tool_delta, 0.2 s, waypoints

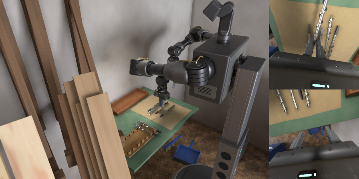R 251 852 1498, -13 98 -15, -74 0 67, 70. L 160 883 1260, -2 100 -4, -63 2 78, 13. Base. Camera 963, -2 51 86, 100 5 0

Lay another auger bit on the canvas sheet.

R500500500 L462513524499497485487 B500500500
